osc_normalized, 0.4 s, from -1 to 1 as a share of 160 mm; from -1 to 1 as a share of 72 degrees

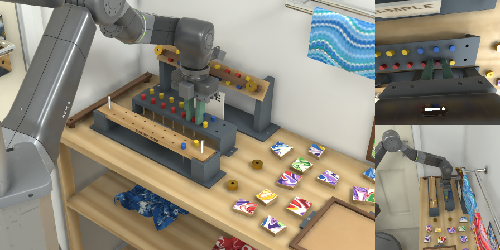R 398 -554 72, 0 0 -100, -90 -43 0, 20. Camera -747 37 944, 73 -37 -57, -44 -90 1

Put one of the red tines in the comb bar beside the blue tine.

[0.000, 0.004, 0.022, 0.000, 0.000, 0.000, 1.00]
